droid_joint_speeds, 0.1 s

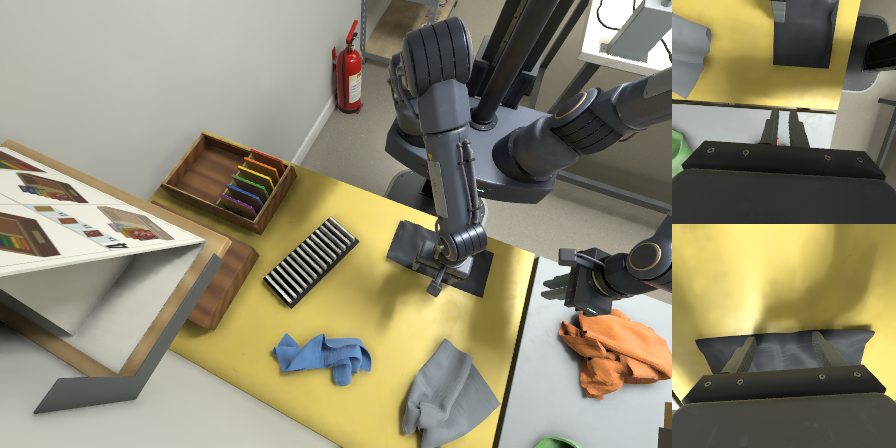R joints -31 56 -3 93 -22 43 45, 448 28 18, 0 0 -100, 3 -100 0, 80. L joints -8 20 -17 107 -5 52 -95, 425 243 132, 0 -18 -98, -100 1 0, 14. Torso joints 470. Base. Camera 740 -70 801, -36 -21 -91, -43 90 -4

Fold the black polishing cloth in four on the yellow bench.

[0.00, 0.03, -0.01, 0.00, 0.00, -0.03, 0.01, 0.27, 0.00, 0.00, 0.00, 0.00, 0.00, 0.00, 0.00, 0.87, 0.000, 0.000, 0.000, 0.00]
